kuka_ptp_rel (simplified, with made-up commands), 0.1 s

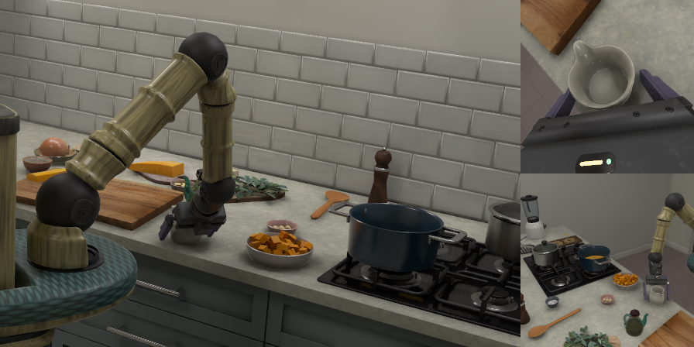R joints -6 42 10 125 98 35 18, 465 255 922, 10 70 -71, 99 -14 0, 110. Torso joints 699. Camera -531 -1431 1595, 56 79 -25, 83 -56 9

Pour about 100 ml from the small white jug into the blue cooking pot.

GRIP(110.0)
